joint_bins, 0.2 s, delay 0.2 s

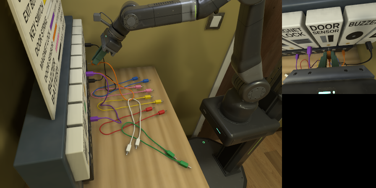R joints 13 32 69 9 42 -13, 696 -191 197, 61 -4 -79, -7 -100 -1, 13. Torso joints 475. Camera 746 486 643, -26 -69 -68, -96 29 7

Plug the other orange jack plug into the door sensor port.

128 130 125 128 129 128 0 128
